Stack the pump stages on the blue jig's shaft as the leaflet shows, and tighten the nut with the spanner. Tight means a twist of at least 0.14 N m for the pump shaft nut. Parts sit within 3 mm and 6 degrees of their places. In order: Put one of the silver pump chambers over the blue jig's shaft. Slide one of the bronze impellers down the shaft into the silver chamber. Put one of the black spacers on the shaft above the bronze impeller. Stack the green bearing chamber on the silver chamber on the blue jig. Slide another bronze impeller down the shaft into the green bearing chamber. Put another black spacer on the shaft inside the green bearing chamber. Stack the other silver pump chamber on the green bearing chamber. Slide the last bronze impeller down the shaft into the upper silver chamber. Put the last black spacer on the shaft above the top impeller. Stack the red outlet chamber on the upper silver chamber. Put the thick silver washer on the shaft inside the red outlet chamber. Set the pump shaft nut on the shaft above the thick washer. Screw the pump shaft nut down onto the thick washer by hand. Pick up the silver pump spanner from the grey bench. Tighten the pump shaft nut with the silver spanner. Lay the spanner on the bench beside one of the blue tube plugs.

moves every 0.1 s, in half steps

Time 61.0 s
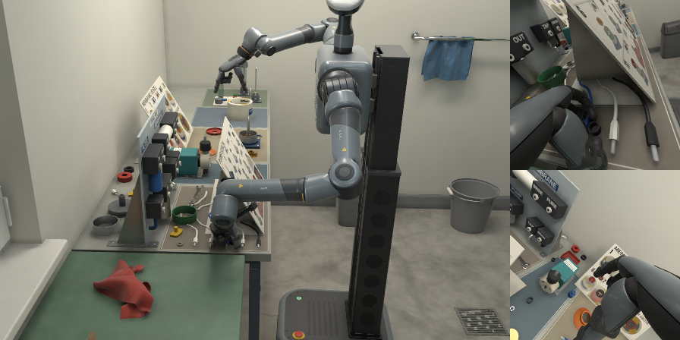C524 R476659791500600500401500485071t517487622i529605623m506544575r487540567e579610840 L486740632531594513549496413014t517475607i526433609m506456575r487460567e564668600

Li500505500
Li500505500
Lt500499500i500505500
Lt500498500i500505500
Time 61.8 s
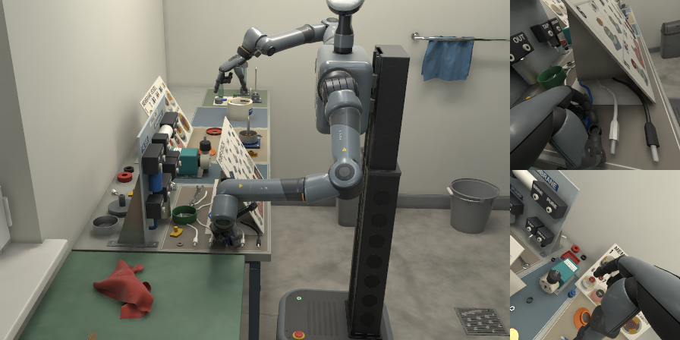C524 R476659791500600500401500485071t517487622i529605623m506544575r487540567e579610840 L486740632531594513549496413007t517472607i525440608m506456574r487460566e564668600

Lt501494498m500500497r500500497
Lt501493498i500507498m500500497r500500497
Lm500500497r500500497
Lm500500497r500500497
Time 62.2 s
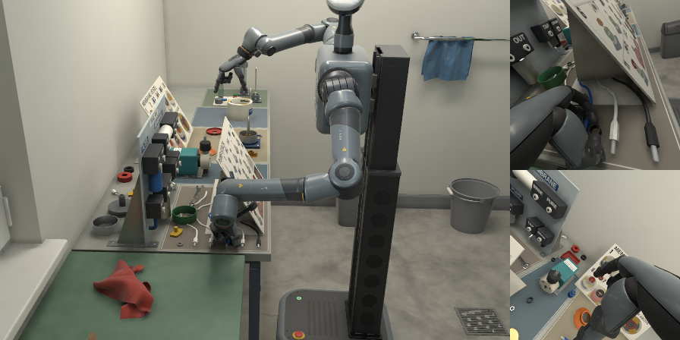C524 R476659791500600500401500485071t517487622i529605623m506544575r487540567e579610840 L486740632531594513549496413006t517471607i525440609m506456571r487460562e564668600

L502498499t501492497i500507496m500500497r500500497
L502488499
L500476500m500500497r500499498
L497462497
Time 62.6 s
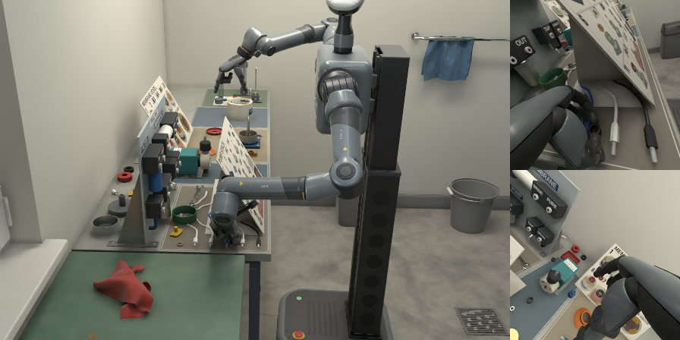C524 R476659791500600500401500485071t517487622i529605623m506544575r487540567e579610840 L486737632531594513549496413006t517470607i525440609m506456567r487459559e564667599

L497450490
L492432481500492500500m500499498r500499499
L488416474502484499500
L491398478502478499500
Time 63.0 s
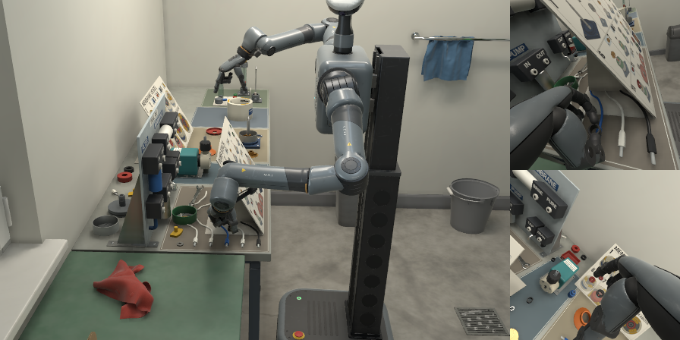C524 R476659791500600500401500485071t517487622i529605623m506544575r487540567e579610840 L484723628530594515554496416006t517470607i525440609m506455564r487458557e567661596

L496386487500472500500
L500382494500468500500
L501380498502464499500
L502380499501462498500
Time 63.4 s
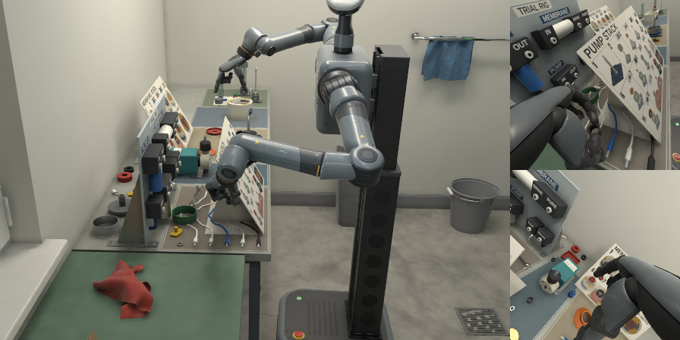C524 R476659791500600500401500485071t517487622i529605623m506544575r487540567e579610840 L483697626525594521573496431006t517470607i525440609m506455564r487458557e575654593

L502382499501462498500
L499382502502460499500
L492382509502460499500
L483386520502460499500e492472488
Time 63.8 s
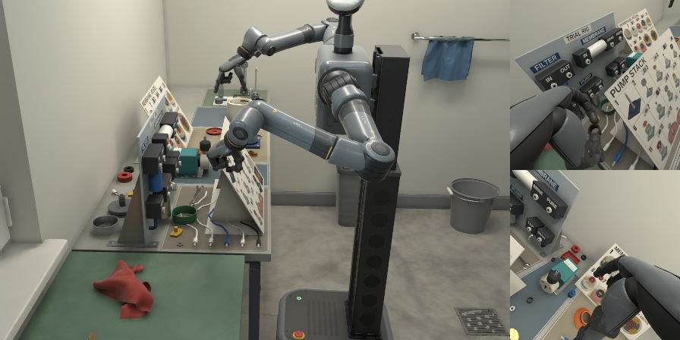C524 R476659791500600500401500485071t517487622i529605623m506544575r487540567e579610840 L483674626519594527588496453006t517470607i525440609m506455564r487458557e579649592

L471392530502462499500e474462483
L457406544502466499500e454450478
L445422559502468499500
L438448565500474500500
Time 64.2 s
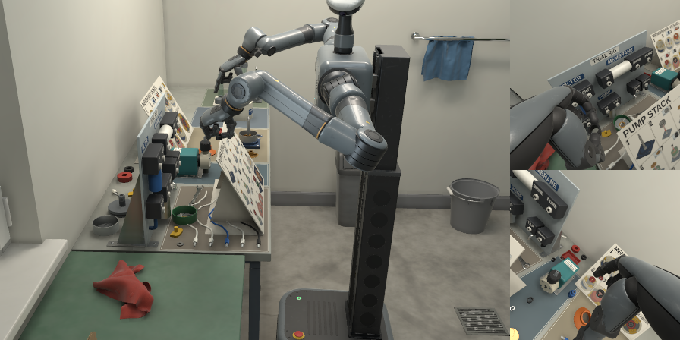C524 R476659791500600500401500485071t517487622i529605623m506544575r487540567e579610840 L473650636511594532598495481006t517470607i525440609m506455564r487458557e570638587

L441470562501480502500
L457488544502486501500
L475496526
L488500510
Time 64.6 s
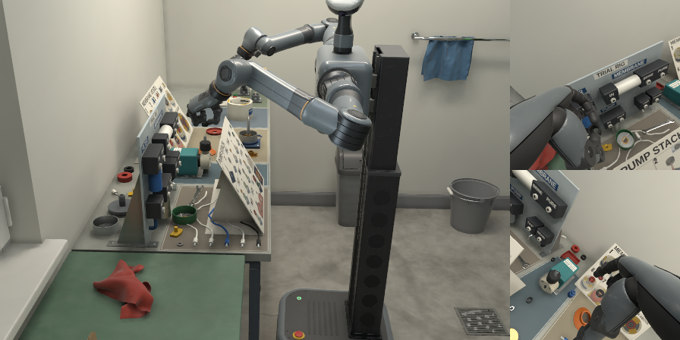C524 R476659792500600500401500485071t517487622i529605623m506544575r487540567e579610840 L463646646507594533600495492006t517470607i525440609m506455564r487458557e560626586

L496500501
hold
L500500500500498500500
hold
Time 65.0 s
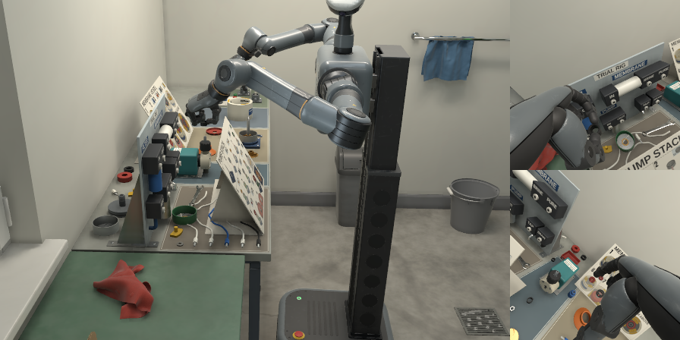C524 R476659791500600500401500485071t517487622i529605623m506544575r487540567e579610840 L462646646507594533600496492006t517470607i525440609m506455564r487458557e560625586

hold
hold
B500500496
B500500489
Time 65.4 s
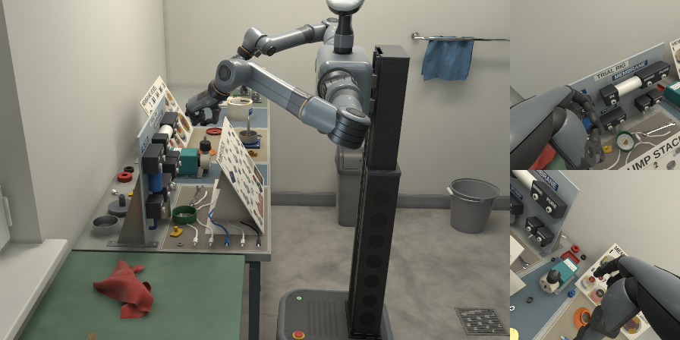C524 R476659792500600500401500485071t517487622i529605623m506544575r487540567e580610840 L462646647507594533600496492006t517470607i525440609m506455564r487458557e560625586

B500500479
R501500502 L499500503 B500500470
R501500504 L499500504 B500500462
B500500455
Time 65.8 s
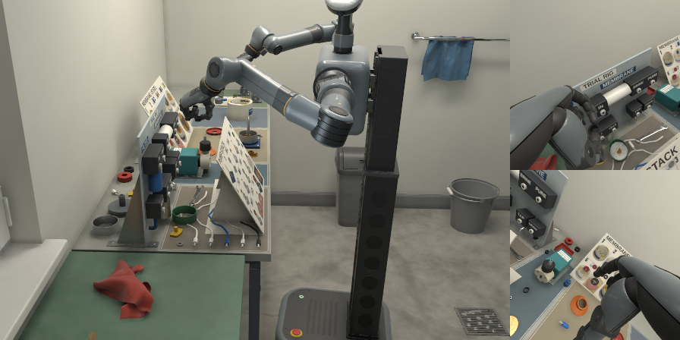C524 R483659800500600500400500493071t517487622i529605623m506544575r487540567e590610840 L457646657509594532599496484006t517470607i525440609m506455564r487458557e550625588

B500500449
B500500444
L500500500500502500500 B500500438
R503500501 B500500433
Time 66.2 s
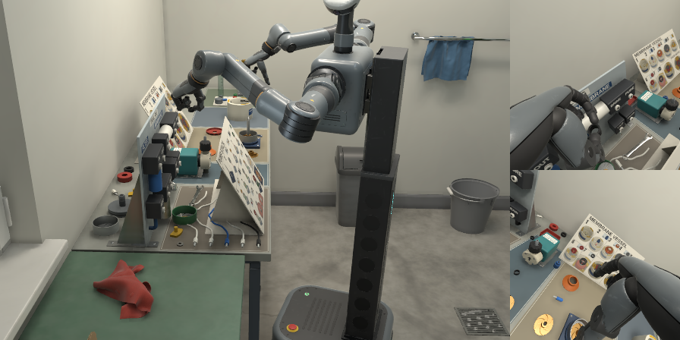C524 R499659816500600500400500510071t517487622i529605623m506544575r487540567e612610838 L450646679515594530594496467006t517470607i525440609m506455564r487458557e529625596

L501500502 B500500428
B500500424
L501500502 B500500420
B500500418
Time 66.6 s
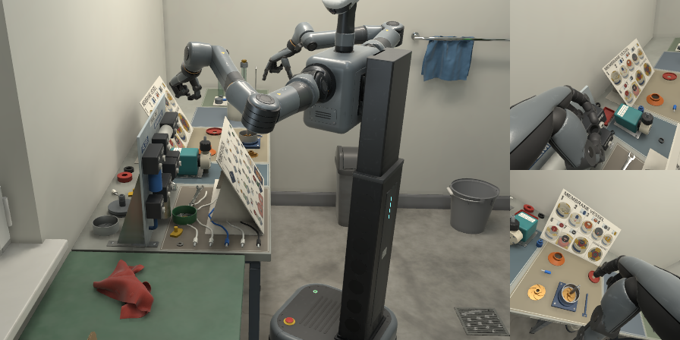C524 R529659835500600500406500535071t517487622i529605623m506544575r487540567e639611829 L446647716522594525583496444006t517470607i525440609m506455564r487458557e504625612

B500500417
B500500417
B500500417
B500500418
